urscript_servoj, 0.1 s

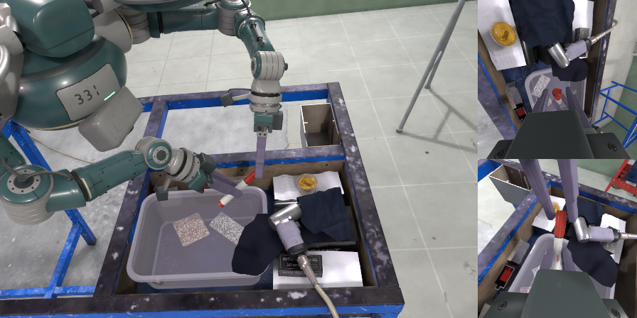R joints 73 9 -98 90 -128 46 -146, 368 127 181, 32 55 -78, 87 -50 0, 16. L joints 78 56 -84 93 98 -64 72, 399 182 222, 15 -41 -90, 60 -68 41, 34. Torso joints 587. Camera 816 -241 850, -53 47 -70, 74 67 -11
servoj([1.2705, 0.1549, -1.7024, 1.5743, -2.2397, 0.7944, -2.5466]) # right
rq_move(204) # right
servoj([1.3564, 0.9842, -1.4739, 1.6155, 1.7188, -1.1236, 1.2501]) # left
rq_move(147) # left
set_torso([0.587])

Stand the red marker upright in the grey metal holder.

rq_move(225) # right
servoj([1.3535, 0.9884, -1.4749, 1.6189, 1.7150, -1.1184, 1.2577]) # left
rq_move(224) # left
